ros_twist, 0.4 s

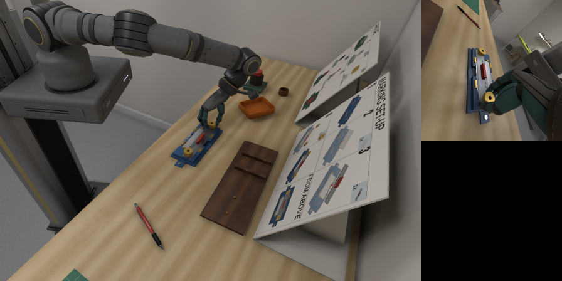R 486 -15 36, 1 0 -100, -89 -45 -1, 19, tips 12 23 104, 18 54 105, 3 55 106. Camera 512 -654 539, -3 74 -67, 100 8 4

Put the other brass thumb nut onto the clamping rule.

twist: {linear: {x: -0.002, y: -0.002, z: 0.000}, angular: {x: 0.01, y: 0.01, z: -1.15}}
gripper: {position: 0.017}
thumb: {thumb_x: -0.004, thumb_y: -0.032, thumb_z: 0.008}
index: {index_x: 0.000, index_y: 0.020, index_z: 0.006}
middle: {middle_x: -0.001, middle_y: 0.018, middle_z: 0.006}
